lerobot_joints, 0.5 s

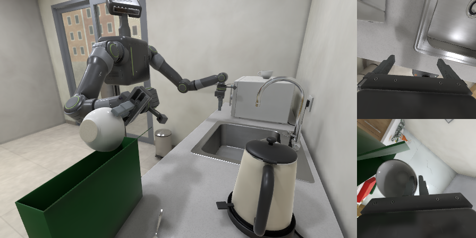R joints 9 50 98 -41 -93 -54, 454 -685 1224, 9 -100 3, 65 8 76, 11. L joints 46 10 63 12 -108 7, 641 234 1024, 0 0 -100, 0 -100 0, 110. Torso joints 886. Camera 712 -1007 1342, -28 90 -32, 95 30 -1
{"right_j1.pos": 8.8, "right_j2.pos": 49.7, "right_j3.pos": 97.5, "right_j4.pos": -41.3, "right_j5.pos": -92.6, "right_j6.pos": -53.8, "right_grip.pos": 10, "left_j1.pos": 45.7, "left_j2.pos": 10.0, "left_j3.pos": 63.5, "left_j4.pos": 11.9, "left_j5.pos": -108.0, "left_j6.pos": 6.9, "left_grip.pos": 100, "t1.pos": 886.4}

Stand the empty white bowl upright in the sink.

{"right_j1.pos": 18.0, "right_j2.pos": 53.5, "right_j3.pos": 91.7, "right_j4.pos": -34.3, "right_j5.pos": -95.8, "right_j6.pos": -53.0, "right_grip.pos": 7, "left_j1.pos": 45.4, "left_j2.pos": 10.0, "left_j3.pos": 64.9, "left_j4.pos": 11.6, "left_j5.pos": -108.2, "left_j6.pos": 7.0, "left_grip.pos": 100, "t1.pos": 886.5}
